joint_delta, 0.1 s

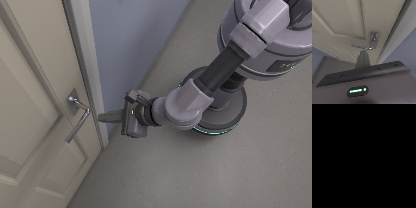R joints 62 58 70 -75 47 -98, 220 -686 1095, -31 -65 -69, -93 37 7, 0. Torso joints 283. Camera 472 -710 1907, -29 20 -93, 29 95 11

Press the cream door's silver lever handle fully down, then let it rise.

R519515471544418463500
